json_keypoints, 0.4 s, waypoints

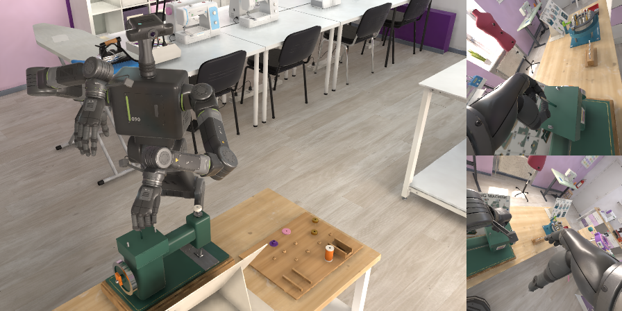R 505 9 536, 0 0 -100, 100 0 0, 96, tips 15 -12 123, 21 106 124, 4 106 125, -13 107 122, -28 104 102. L 630 164 319, 5 -6 -100, -100 4 -5, 0, tips 17 -38 106, 19 -53 108, 7 -45 62, -10 -43 56, -22 -42 51. Base. Camera 1712 638 1280, -84 -15 -52, -17 99 -1
{"right": {"points": [504.9, 8.9, 656.1, 446.6, 9.2, 536.3, 562.6, 9.1, 535.9], "thumb": [15.0, -12.1, 123.1], "index": [21.1, 105.6, 124.2], "middle": [4.0, 106.3, 125.3], "ring": [-12.5, 106.7, 121.6], "little": [-28.1, 104.4, 102.2]}, "left": {"points": [624.5, 171.6, 438.4, 620.5, 164.9, 318.2, 640.4, 164.0, 319.3], "thumb": [17.3, -37.8, 106.4], "index": [18.9, -52.7, 108.0], "middle": [6.5, -45.4, 62.4], "ring": [-10.0, -43.2, 55.8], "little": [-21.7, -41.5, 51.2]}, "base": [0.0, 0.0, 0.000]}

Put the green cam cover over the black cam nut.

{"right": {"points": [504.9, 8.6, 656.2, 446.7, 8.5, 536.3, 562.7, 8.5, 536.1], "thumb": [14.9, -12.0, 123.1]}, "left": {"points": [623.7, 172.6, 436.1, 620.3, 165.6, 315.9, 640.7, 164.8, 317.1], "thumb": [17.7, -35.1, 106.3], "index": [18.9, -53.7, 108.0], "middle": [6.5, -44.6, 63.1], "ring": [-10.1, -43.5, 55.6], "little": [-21.1, -40.8, 52.0]}, "base": [-0.1, 0.1, 0.000]}
